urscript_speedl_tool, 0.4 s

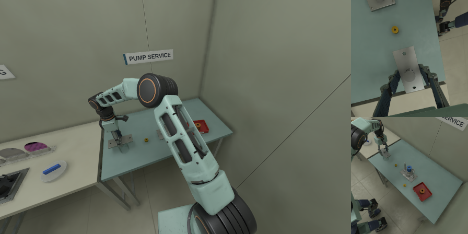R -342 578 447, 1 100 0, 37 -1 -93, 61. Base. Camera 690, 0 66 75, 100 0 0

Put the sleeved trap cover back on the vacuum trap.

speedl(in_tool([0.072, -0.007, -0.154, 0.00, 0.00, 0.00]), a=5)
rq_move(160)
set_base([0.000, 0.000, 0.000])
